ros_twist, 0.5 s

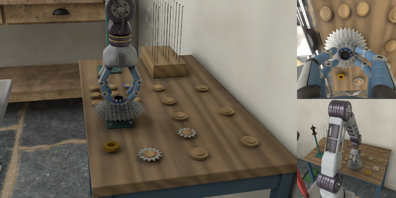R 731 4 95, -1 5 -100, 100 -9 -2, 44, tips 19 -30 147, 18 30 147, -18 30 147, -18 -30 147. Base. Camera 599 -937 519, 20 88 -42, 98 -22 1

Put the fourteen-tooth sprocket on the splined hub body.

twist: {linear: {x: 0.021, y: -0.096, z: 0.011}, angular: {x: -0.03, y: 0.00, z: -1.76}}
gripper: {position: 0.059}
thumb: {thumb_x: 0.000, thumb_y: -0.008, thumb_z: 0.000}
index: {index_x: 0.000, index_y: 0.011, index_z: 0.000}
middle: {middle_x: 0.000, middle_y: 0.011, middle_z: 0.000}
ring: {ring_x: 0.000, ring_y: -0.011, ring_z: 0.000}
cmd_vel: {linear: {x: 0.000, y: 0.000}, angular: {z: 0.000}}
